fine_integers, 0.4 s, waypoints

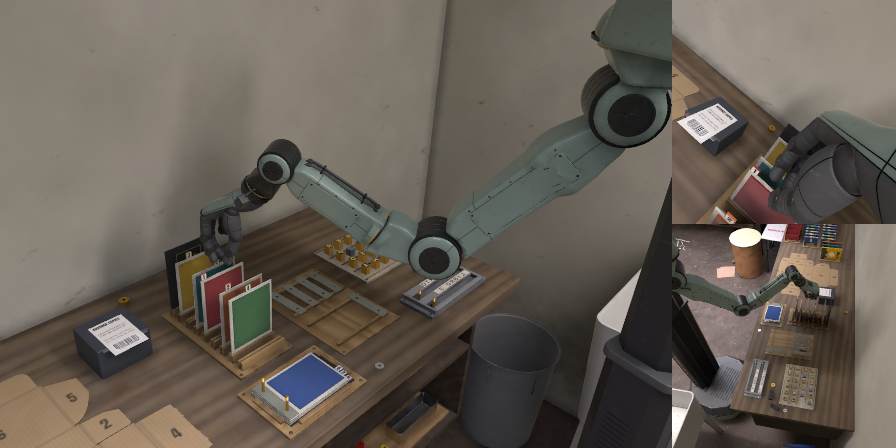R 595 483 218, -6 10 -99, 92 39 -1, 8, tips 19 42 149, 30 69 150, 8 70 150, -13 48 80. Base. Camera -426 928 899, 71 -51 -48, -57 -82 3
59488,48255,21835,-16735,-25352,-795,808,1907,4238,14892,3035,6932,15047,815,6981,14984,-1329,4845,7977,0,0,0

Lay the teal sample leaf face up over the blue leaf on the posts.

64124,48277,21177,-19142,-23822,-1901,784,1898,4245,14893,3032,6925,15047,812,6975,14917,-1330,4842,7914,-1,0,1
